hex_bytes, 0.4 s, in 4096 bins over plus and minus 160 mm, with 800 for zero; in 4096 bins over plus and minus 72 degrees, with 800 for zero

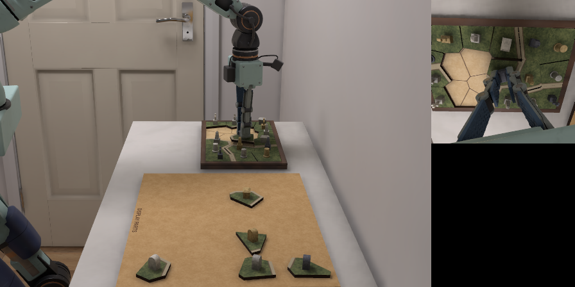R 74 499 1411, 0 100 0, 29 0 -96, 15. Base. Camera 553, 0 36 93, 100 -1 0

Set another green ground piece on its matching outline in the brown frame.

8017FE84F800800800EE5800800800
